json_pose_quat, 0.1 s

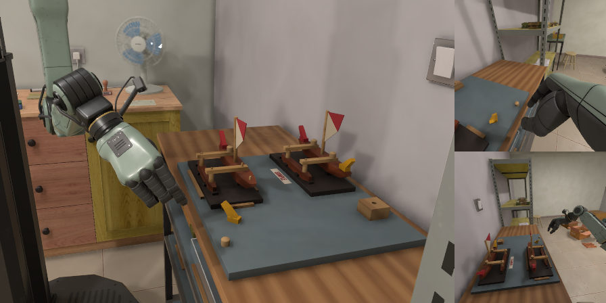R 367 -431 951, 57 14 -81, 22 -98 -2, 14, tips 19 33 148, 21 80 150, 8 53 89, -13 48 80. Camera 337 -1093 1293, 17 92 -36, 98 -17 3
{"arm": {"position": [0.367, -0.431, 0.951], "rotation": [0.042, -0.946, -0.103, -0.305], "gripper": 0.014, "thumb": [0.019, 0.033, 0.148], "index": [0.021, 0.080, 0.150], "middle": [0.008, 0.053, 0.089], "ring": [-0.013, 0.048, 0.080]}}

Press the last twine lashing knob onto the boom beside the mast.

{"arm": {"position": [0.400, -0.462, 0.930], "rotation": [0.037, -0.932, -0.073, -0.354], "index": [0.020, 0.079, 0.150], "middle": [0.007, 0.052, 0.089]}}
